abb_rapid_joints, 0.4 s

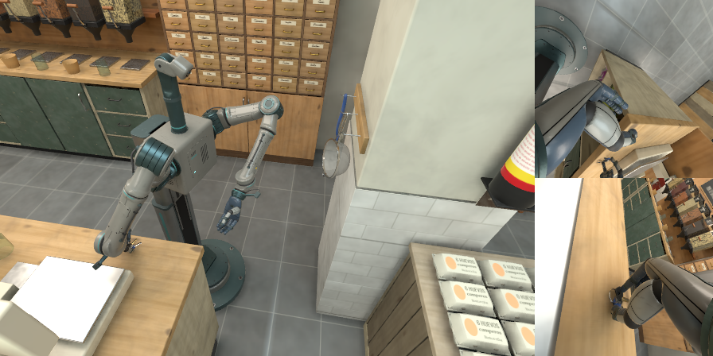R joints 146 14 -76 138 22 -64 123, 32 -396 916, 10 33 -94, -94 34 2, 14, tips 15 22 122, 15 66 123, 6 36 84, -8 31 76, -18 32 68. L joints 114 22 50 126 -7 1 100, 333 -169 933, -7 -100 0, 1 0 100, 41, tips 15 -19 122, 21 -75 123, 4 -75 123, -13 -76 120, -27 -78 107. Torso joints 792. Camera 784 -766 1897, -29 67 -68, 91 42 2
T_ROB_R: MoveAbsJ [145.7,14.2,-76.5,138.3,22.2,-64.4,122.6], vmax, fine, tool0;
T_ROB_R: g_MoveTo 14.0;
T_ROB_R: Set_thumb [14.9,21.8,121.5];
T_ROB_R: Set_index [15.3,66.1,122.7];
T_ROB_R: Set_middle [6.1,35.6,84.1];
T_ROB_R: Set_ring [-8.2,30.9,75.8];
T_ROB_R: Set_little [-17.9,32.0,67.6];
T_ROB_L: MoveAbsJ [113.9,22.1,50.1,126.1,-7.0,0.8,99.9], vmax, fine, tool0;
T_ROB_L: g_MoveTo 40.6;
T_ROB_L: Set_thumb [14.6,-19.4,121.9];
T_ROB_L: Set_index [21.1,-75.3,122.7];
T_ROB_L: Set_middle [4.2,-74.9,123.0];
T_ROB_L: Set_ring [-12.8,-75.7,119.9];
T_ROB_L: Set_little [-27.2,-77.5,107.2];
Set_torso [791.7];

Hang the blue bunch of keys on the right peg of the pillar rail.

T_ROB_R: MoveAbsJ [145.9,11.8,-72.5,138.5,25.5,-67.0,126.1], vmax, fine, tool0;
T_ROB_R: g_MoveTo 19.9;
T_ROB_R: Set_thumb [14.9,22.9,122.3];
T_ROB_R: Set_index [14.3,78.1,122.7];
T_ROB_R: Set_middle [5.9,36.8,86.5];
T_ROB_R: Set_ring [-8.3,31.7,77.6];
T_ROB_R: Set_little [-17.9,32.4,70.3];
T_ROB_L: MoveAbsJ [113.9,22.0,50.1,126.0,-7.0,0.7,99.9], vmax, fine, tool0;
T_ROB_L: Set_thumb [14.7,-19.5,121.9];
T_ROB_L: Set_index [21.1,-75.7,123.4];
T_ROB_L: Set_little [-27.3,-77.7,107.1];
